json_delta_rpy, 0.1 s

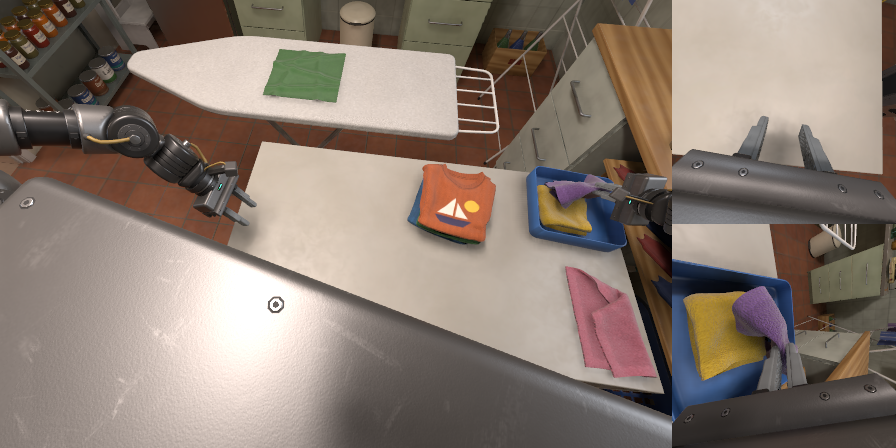R 731 -465 900, 68 25 -69, 65 22 73, 9. L 348 354 889, 7 -50 -86, -99 -15 0, 43. Base. Camera 108 23 1529, 41 16 -90, 36 -93 0

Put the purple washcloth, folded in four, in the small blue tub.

{"right": {"position": {"x": -7.4, "y": -3.4, "z": -5.4}, "rotation": {"roll": -0.2, "pitch": 1.1, "yaw": 0.0}, "grip": 0.06}}
